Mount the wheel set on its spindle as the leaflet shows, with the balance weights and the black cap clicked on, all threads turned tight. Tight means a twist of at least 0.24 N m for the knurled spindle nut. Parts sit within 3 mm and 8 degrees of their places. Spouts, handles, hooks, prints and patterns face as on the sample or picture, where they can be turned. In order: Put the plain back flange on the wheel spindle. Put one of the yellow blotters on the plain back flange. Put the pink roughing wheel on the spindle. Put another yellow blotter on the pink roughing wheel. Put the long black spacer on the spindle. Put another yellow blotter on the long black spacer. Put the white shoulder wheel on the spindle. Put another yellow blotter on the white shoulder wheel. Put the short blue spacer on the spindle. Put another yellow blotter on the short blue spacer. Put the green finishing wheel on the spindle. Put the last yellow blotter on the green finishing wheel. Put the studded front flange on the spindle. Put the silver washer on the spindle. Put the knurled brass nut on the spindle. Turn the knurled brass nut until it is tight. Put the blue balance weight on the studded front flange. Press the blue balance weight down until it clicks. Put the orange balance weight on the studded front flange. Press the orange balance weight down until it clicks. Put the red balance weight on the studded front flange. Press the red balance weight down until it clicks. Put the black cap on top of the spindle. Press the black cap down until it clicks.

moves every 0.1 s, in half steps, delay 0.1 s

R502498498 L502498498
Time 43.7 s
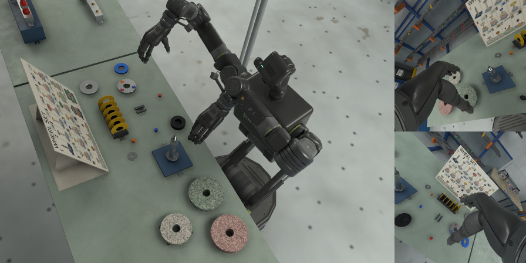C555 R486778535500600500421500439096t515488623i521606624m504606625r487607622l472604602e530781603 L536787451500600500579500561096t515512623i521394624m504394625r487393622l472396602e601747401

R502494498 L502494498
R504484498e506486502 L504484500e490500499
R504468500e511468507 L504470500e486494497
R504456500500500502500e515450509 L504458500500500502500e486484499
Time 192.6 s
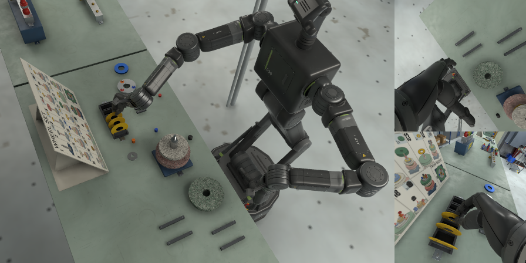C555 R444842505470594484453500588000t515541625i523554625m507554626r491540560l479540555e519778550 L576814405457565562469424557096t515531611i521375611m504375613r487375609l470380589e668759393

R502478504r499501497l500501498
R502458504
R509440509l500501498e488466529
R523432512498500500500e484462543
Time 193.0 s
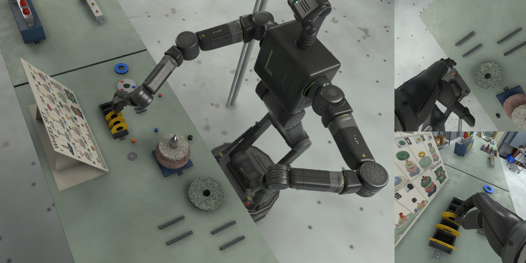C555 R444837505470594484453500588000t515541625i523554626m507554625r490540557l478541552e517775553 L576814405457565562469424557096t515531611i521375611m504375613r487375609l470380589e668759393

R532424521t500509497i499496498m499495498r500502499e483458557
R540424521
R545430518495498494500
R546442506487496489500
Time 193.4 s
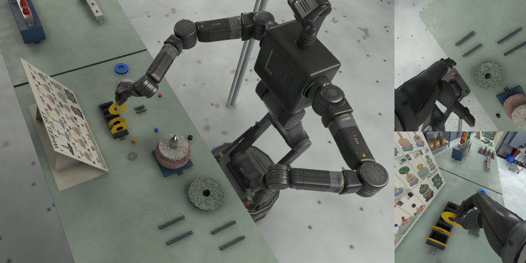C555 R451823508469594483453500588000t515541624i523554625m506553626r490542556l478542551e514768564 L576814406457565563469424557096t515531611i521375611m504375613r487375609l470380589e668759393

R543460493477494482500
R542480483472494476500
R540490479470494473500
R540492479470492473500
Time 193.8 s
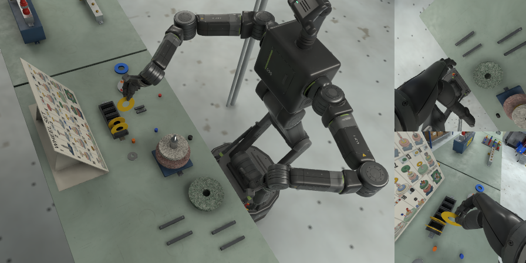C555 R460816506482593468451520585000t515541624i523554625m506553626r490542556l478542551e514766572 L576814405457565562469424557096t515531611i521375611m504375613r487375609l470380589e668759393

R540490479468492473500e502502530
R540490479468492473500
R540490477468494475500
R542492477470492475500
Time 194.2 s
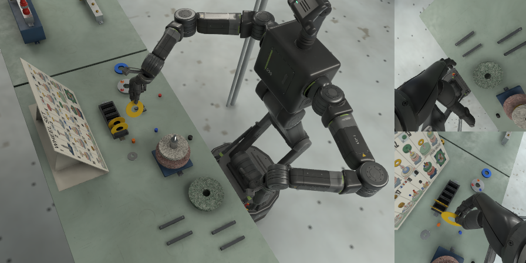C555 R468815501500586449453545576000t515541624i523554625m506553626r490542556l478542551e515768577 L576814406457565562469424557096t515531611i521375611m504375613r487375609l470380589e668759393

R540492479470492473500
R540492477470492473500
R540494477468494473500
R542492477468494475500
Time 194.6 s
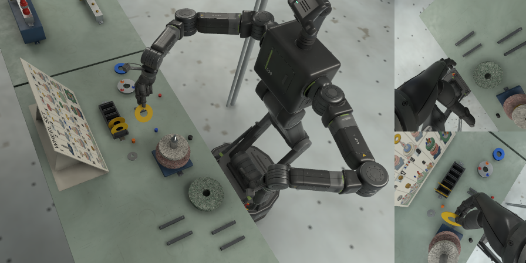C555 R477813495517572433459567562000t515541624i523554625m506553626r490542556l478542551e516772581 L576814406457565562469424557096t515531611i521375611m504375613r487375609l470380589e668759393

R540492477468492475500
R542494475470492475500
R540496477470492473500
R542494477470492473500
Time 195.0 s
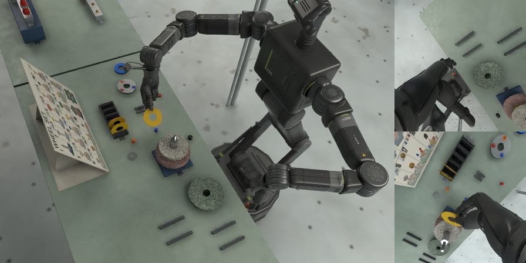C555 R485811489531552421470585544000t515541624i523554625m506553626r490542556l478542551e517777584 L576814406457565562469424557096t515531611i521375611m504375613r487375609l470380589e668759393

R540494475468494475500
R542494473468494475500e509526509
R545496468470494475500e510530501
R547498460474494478500e509532489
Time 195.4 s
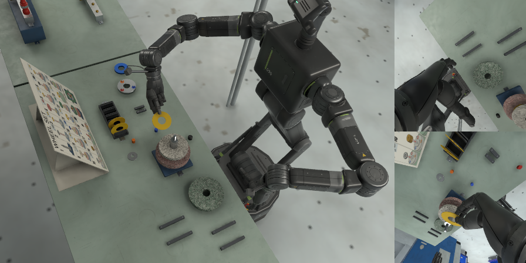C555 R494809483542528414484596524000t515541624i523554625m506553626r490542556l478542551e519783586 L576814406457565562469424557096t515531611i521375611m504375613r487375609l470380589e668759393

R548504448481494484500e506532472
R543504441489496491500e503522466
R534506447
R527504460
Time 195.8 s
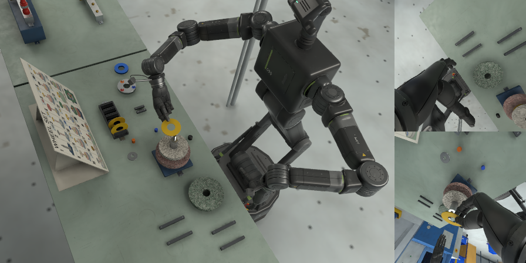C555 R503810473547514413493599512000t515541624i523554625m506553626r490542556l478542551e520788579 L576814406457565562469424557096t515531611i521375611m504375613r487375609l470380589e668760393

R514500479
R506498495
hold
hold
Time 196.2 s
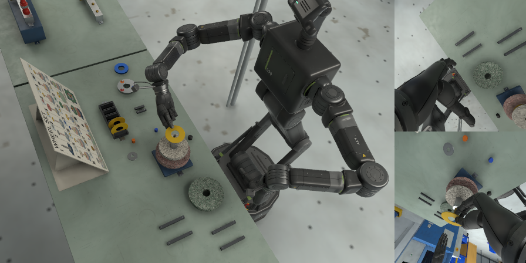C555 R505810468547514413493599512000t515541624i523554625m506553626r490542556l478542551e520788577 L576814405457565562469424557096t515531611i521375611m504375613r487375609l470380589e668760393

hold
R500500502500498504500
R500500502501496508500
R500502504501496512500
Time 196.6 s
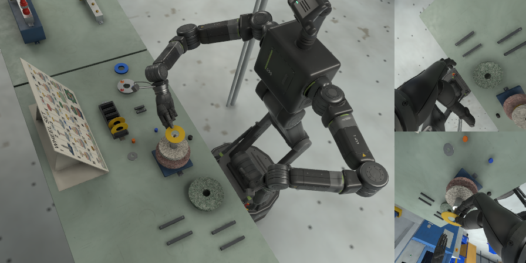C555 R505811468548515414491599512000t515541624i523554625m506553626r490542556l478542551e520788577 L576814405457565562469424557096t515531611i521375611m504375613r487375609l470380589e668760393

R500504504503496512500t499509497r500501499
R500516504507498511500
R502528502513500509500
R502536500517500509500
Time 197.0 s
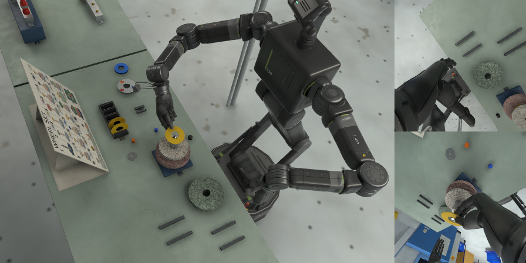C555 R505814469548523415483597517000t514541624i523554625m506553626r490543556l478542551e519787577 L576814406457565562469424557096t515531611i521375611m504375613r487375609l470380589e668760393

R502538498519500510500
R502534500517500509500
R502528500517500509500
R502518502517500511500
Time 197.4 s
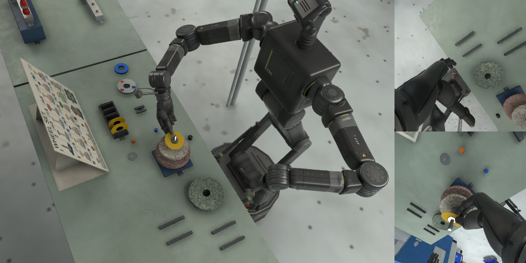C555 R505822468546536419477593529000t514541624i523554625m506553626r490543556l478542551e519786573 L576814405457565562469424557096t515531611i521375611m504375613r487375609l470380589e668760393

R502510500519500512500
R504506500519500510500
R502504500519500510500
R502506500517500509500
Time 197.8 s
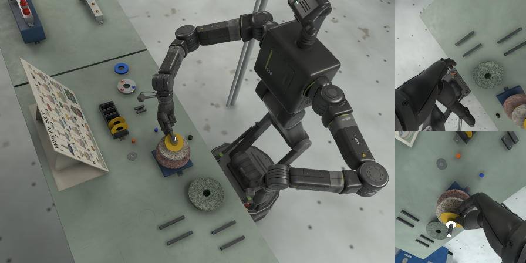C555 R505825468543550425471587540000t514541624i523554625m506554626r490543556l478542551e518784569 L576814406457565562469424557096t515531611i521375611m504375613r487375609l470380589e668760393

R502504500517500511500
R504506500517500509500
R502506500519500510500
R502508500519500510500
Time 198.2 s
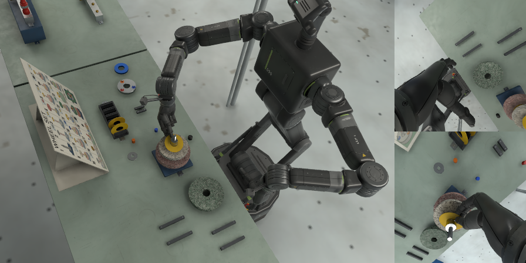C555 R505826468539561431465579550000t514541624i523554625m506554626r490543556l478542551e517781564 L576814406457565562469424557096t515531611i521375611m504375613r487375609l470380589e668760393

R502506500517500509500m500494497e498482474
R502504500517500509500
R502504502517500509500
R502504502515500509500
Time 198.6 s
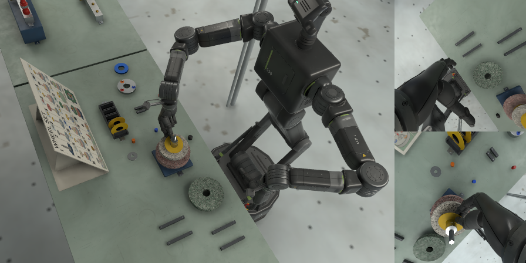C555 R505828468535571439460570559000t514541624i523555625m507554626r490543556l478542551e517778559 L576814405457565562469424557096t515531611i521375611m504375613r487375609l470380589e668759393

R502504502511500507500
R500502502508500505500t500508497m499492496
hold
hold
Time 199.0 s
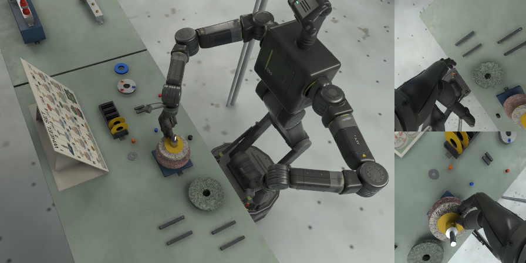C555 R505829468533576444458565563000t514541624i523555625m507555626r490543556l478542551e517777556 L576814405457565562469424557096t515531611i521375611m504375613r487375609l470380589e668759393

R502498504
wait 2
R500498506t500504499i500497499m500496498
R497496508t499500500i500500501m500500501
R497496510t500499500i500501500m500501500
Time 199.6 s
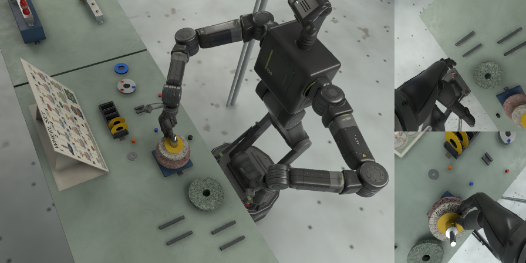C555 R505829468533576444458565563000t514540624i524556626m507555627r490543556l478542551e517777557 L576814405457565562469424557096t515531611i521375611m504375613r487375609l470380589e668759393

R495494512t500499499i500502499m500502499
R493494517t500499499i500502499m500502499
R490494521t500498500i500503500m500503500
R488488529t500495500i500504500m500505499r500498504l500499501
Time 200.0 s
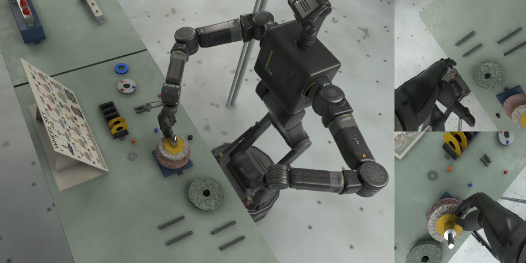C555 R504828471533576444458565563004t514538624i524558625m507557626r490543556l478542551e517776559 L576814406457565562469424557096t515531611i521375611m504375613r487375609l470380589e668759393

R485480533t501495500i500502500m500503499l500498505
R481466539r500498507l500499504
R479458540l500499503
R481460537r500500504l500500502
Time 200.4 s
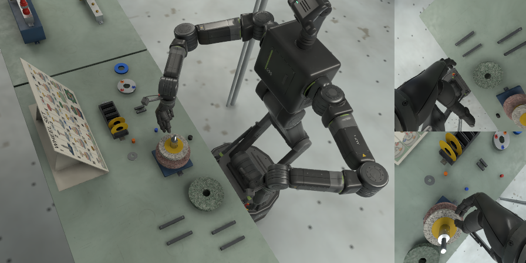C555 R500824477532576444458565563012t515533624i524561625m507561625r490540562l478540555e516774565 L576814405457565562469424557096t515531611i521375611m504375613r487375609l470380589e668759393

R488468529r500500502
R495482518r500500502l501500502
Rr500500502
Rl500500502
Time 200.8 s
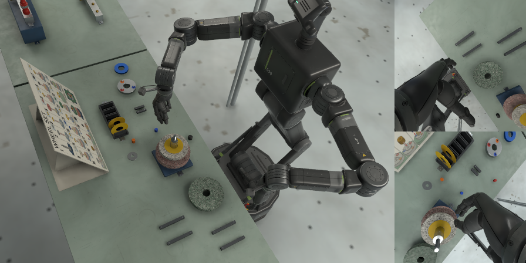C555 R498819481532576444458565563012t515533624i524560625m507561625r490540565l478540557e515772568 L576814406457565562469424557096t515531611i521375611m504375613r487375609l470380589e668759393

Rl500500502
hold
R495500514502500500500t500493501i500506500m500506500e498490504
R485504531504500502500t500488501i500512500m500512500
R471508554508502505500t500484500i500516500m500516500
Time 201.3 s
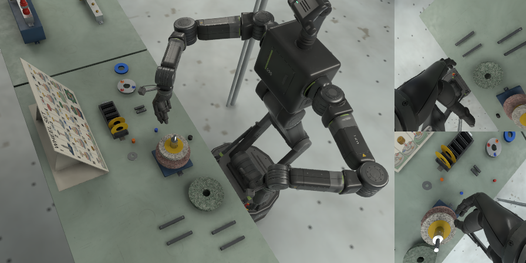C555 R497819482533577445458564564019t515530624i524564625m507564625r490540566l478540560e515771569 L576814405457565562469424557096t515531611i521375611m504375613r487375609l470380589e668759393

R462514573511502507500t500483500i500517500m500517500
R454518591515502507500t500482500i500517500m500517500
R452520596515500509500t500482500i500518500m500517500
R450520600515502509500t500484500i500515500m500515500
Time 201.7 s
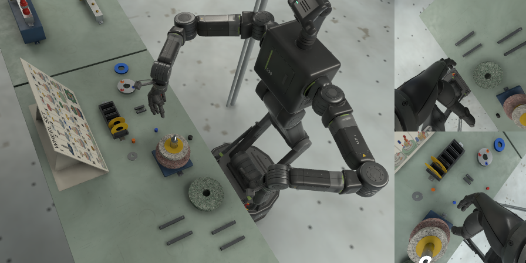C555 R489823497528582451456557569063t515508625i524586625m507586626r490540566l478540560e515771578 L576814406457565562469424557096t515531611i521375611m504375613r487375609l470380589e668759393

R448520600515502509500e506490551
R448520600517502509500i500504500
R447520602517502509500
R450520600517502509500
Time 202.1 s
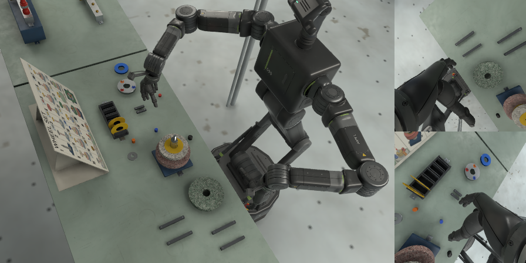C555 R479827517522589460453546575088t515495625i524598625m507598626r490540566l478540560e517770588 L576814406457565562469424557096t515531611i521375611m504375613r487375609l470380589e668759393

R448520600517502509500
R448520598517502509500
R450522600517502509500e509494533
R450520600517502509500
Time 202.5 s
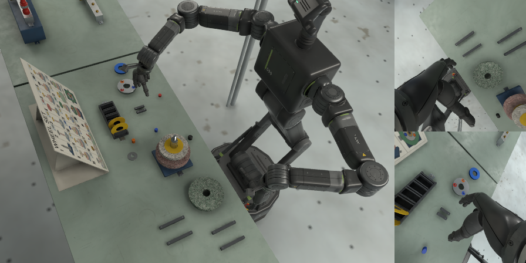C555 R468832536517594470452534581088t515495625i524598626m507598626r490540566l478540560e519770595 L576814406457565562469424557096t515531611i521375611m504375613r487375609l470380589e668759393

R448518600515502509500
R448520600515502509500
R450522598517502509500
R450520598517502509500
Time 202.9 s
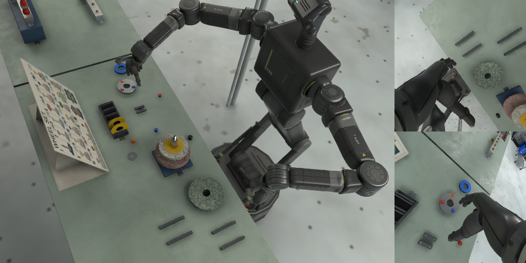C555 R457836556511597480451523584088t515495625i524598626m507598626r490540566l478540560e520770600 L576814406457565562469424557096t515531611i521375611m504375613r487375609l470380589e668759393

R450520598517502509500e505502510
R450520600517502509500e503500506
R450520598517502509500
R455526589515502509500
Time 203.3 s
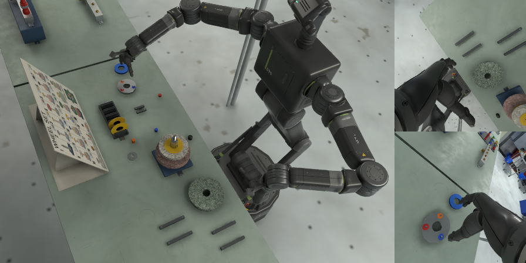C555 R447841576505600492451510587088t515495625i524598626m507598626r490540566l478540560e521771601 L576814406457565562469424557096t515531611i521375611m504375613r487375609l470380589e668759393

R462538575513500509500
R474542552509500507500
R488542527
R498530506
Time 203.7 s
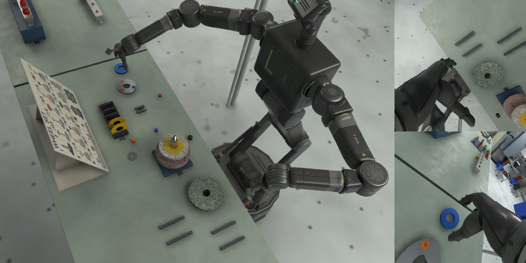C555 R439849590501600499451501587088t515495625i524598626m507598626r490540566l478540560e521775598 L576814406457565562469424557096t515531611i521375611m504375613r487375609l470380589e668759393

R502516500
hold
R502498500
hold
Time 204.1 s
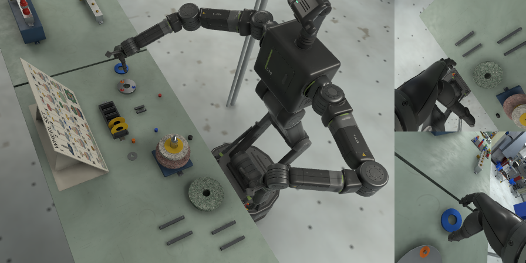C555 R439852590500600500452500587088t515495625i524598626m507598626r490540566l478540560e521776597 L576814406457565562469424557096t515531611i521375611m504375613r487375609l470380589e668759393

R502500500
R502510498
R502522498
R502526498
R502526500
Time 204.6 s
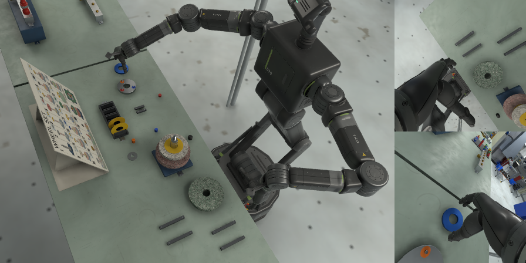C555 R439855590500600500452500587088t515495625i524598626m507598626r490540566l478540560e520778595 L576814406457565562469424557096t515531611i521375611m504375613r487375609l470380589e668759393

R502524500
R502520500
R502510500
hold
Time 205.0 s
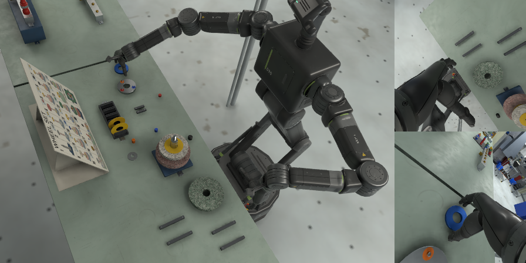C555 R439860590500600500452500588088t515495625i524598626m507598625r490540566l478540560e520781593 L576814406457565562469424557096t515531611i521375611m504375613r487375609l470380589e668759393

hold
Rm499500500
hold
R502500502500502500500t500503500i500496500m500495500
R502500502
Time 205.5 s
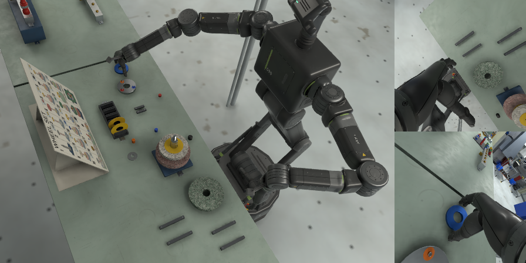C555 R439860590500600500452500588087t515496625i524597626m506598625r490540566l478540560e520781593 L576814406457565562469424557096t515531611i521375611m504375613r487375609l470380589e668759393

Rt500503500i500496500m500495500
Rt500503500i500496500m500495501
Ri500496500m500495501
Rt500503500i500496500
Ri500496500m500495500
Rt500502500i500496500
Rt500502500i500496500m500495500
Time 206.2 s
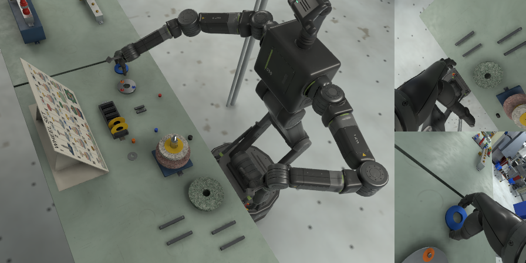C555 R439860590500600501452499588073t515502625i524588626m507592625r490540566l478540560e520781593 L576814406457565562469424557096t515531611i521375611m504375613r487375609l470380589e668759393

Rt500502500i500496500m500495500
Rt500503500i500496500m500495500
Rt500498500i500501500m500495500
Rm500495500
